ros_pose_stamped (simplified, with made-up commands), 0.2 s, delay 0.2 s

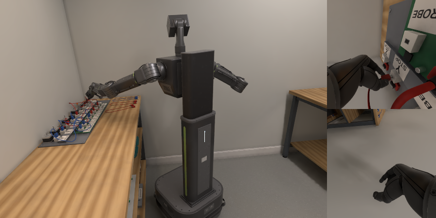R 344 -497 138, 51 -52 -68, 78 61 12, 17, tips 13 19 104, 13 60 105, 5 36 62, -8 34 55, -18 33 50. L 733 463 57, 36 62 -69, -88 48 -3, 3, tips 13 -27 104, 13 -49 105, 6 -38 53, -8 -36 48, -18 -35 43. Base. Camera -917 776 526, 78 -51 -36, -56 -83 -6
right_pose: {position: {x: 0.3442, y: -0.4966, z: 0.1375}, orientation: {x: 0.423, y: 0.813, z: -0.124, w: 0.381}}
right_gripper: {position: 0.0166}
right_thumb: {thumb_x: 0.0127, thumb_y: 0.0191, thumb_z: 0.1041}
right_index: {index_x: 0.0131, index_y: 0.0601, index_z: 0.1054}
right_middle: {middle_x: 0.0052, middle_y: 0.0364, middle_z: 0.0618}
right_ring: {ring_x: -0.0082, ring_y: 0.0341, ring_z: 0.0554}
right_little: {little_x: -0.0179, little_y: 0.0326, little_z: 0.0499}
left_pose: {position: {x: 0.7331, y: 0.4635, z: 0.0571}, orientation: {x: -0.475, y: 0.787, z: 0.189, w: 0.345}}
left_gripper: {position: 0.0034}
left_thumb: {thumb_x: 0.0135, thumb_y: -0.0274, thumb_z: 0.1043}
left_index: {index_x: 0.0135, index_y: -0.0492, index_z: 0.1054}
left_middle: {middle_x: 0.0057, middle_y: -0.0376, middle_z: 0.0532}
left_ring: {ring_x: -0.0081, ring_y: -0.0361, ring_z: 0.0477}
left_little: {little_x: -0.0184, little_y: -0.0351, little_z: 0.0431}
base: {forward: 0.0000, left: 0.0000, turn_left: 0.000}

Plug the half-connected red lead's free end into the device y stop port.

right_pose: {position: {x: 0.3445, y: -0.4963, z: 0.1377}, orientation: {x: 0.423, y: 0.813, z: -0.124, w: 0.381}}
right_gripper: {position: 0.0163}
right_thumb: {thumb_x: 0.0127, thumb_y: 0.0195, thumb_z: 0.1041}
right_index: {index_x: 0.0131, index_y: 0.0599, index_z: 0.1054}
right_middle: {middle_x: 0.0051, middle_y: 0.0365, middle_z: 0.0620}
right_ring: {ring_x: -0.0082, ring_y: 0.0342, ring_z: 0.0554}
right_little: {little_x: -0.0174, little_y: 0.0325, little_z: 0.0493}
left_pose: {position: {x: 0.7330, y: 0.4630, z: 0.0593}, orientation: {x: -0.458, y: 0.794, z: 0.196, w: 0.349}}
left_gripper: {position: 0.0000}
left_thumb: {thumb_x: 0.0152, thumb_y: -0.0372, thumb_z: 0.1015}
left_index: {index_x: 0.0152, index_y: -0.0395, index_z: 0.1023}
left_middle: {middle_x: 0.0057, middle_y: -0.0375, middle_z: 0.0530}
left_ring: {ring_x: -0.0081, ring_y: -0.0362, ring_z: 0.0475}
left_little: {little_x: -0.0181, little_y: -0.0352, little_z: 0.0436}
